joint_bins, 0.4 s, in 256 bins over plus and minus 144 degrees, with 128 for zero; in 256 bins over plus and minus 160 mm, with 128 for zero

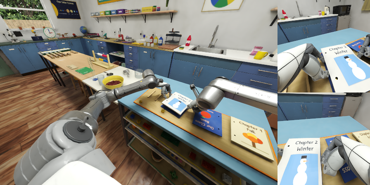R joints 89 34 -80 90 -119 71 -55, 659 66 40, 8 49 -87, 83 -52 -21, 0, tips 22 48 87, 19 51 134, 6 47 81, -11 36 72. L joints 39 53 -28 108 65 -63 49, 688 221 41, -7 -50 -87, -99 13 0, 18, tips 15 -26 134, 16 -75 135, 7 -47 80, -10 -35 73. Torso joints 574. Base. Camera 124 56 487, 63 50 -60, 62 -78 0

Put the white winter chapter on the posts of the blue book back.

127 128 128 128 127 128 128 0 128 128 128 128 128 128 128 128 128 128 128 128 128 128 128 128 128 129 127 45 128 128 128 128 128 128 128 128 128 128 128 128 128 128 128 128
